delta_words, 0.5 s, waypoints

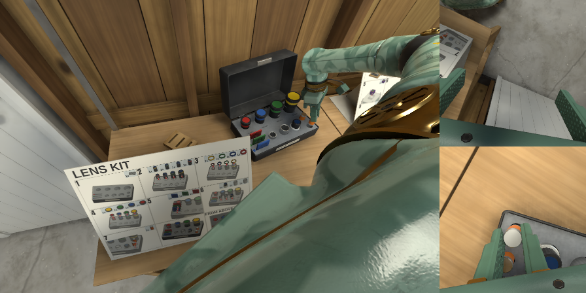R 359 546 522, 29 94 -19, -55 0 -83, 21. L -414 317 -13, 0 100 -1, -91 -1 -42, 110. Base. Head -42 55. Camera 1444, 0 82 57, 100 0 0

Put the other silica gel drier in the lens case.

R left 1 down 4 close 21 B500500500 E501500
